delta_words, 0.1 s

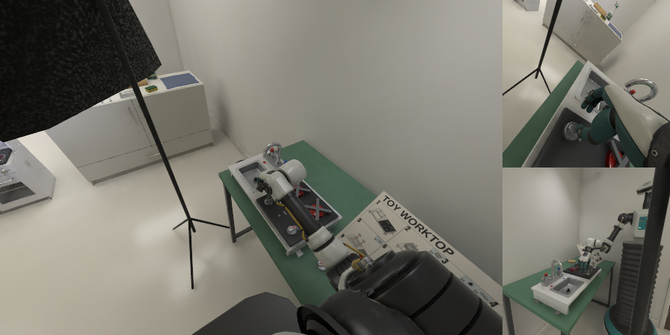R 60 629 509, 1 100 1, -51 0 86, 33, tips 15 23 123, 24 71 125, 7 71 125, -10 41 65, -21 40 59. Base. Head -30 44. Camera 1552, 0 69 72, 100 0 0

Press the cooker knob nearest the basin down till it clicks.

R right 2 down 18 near 2 tipaway 0 open 1t500499501i500501500m500501500r500500501l500500500 B500500500 E501500
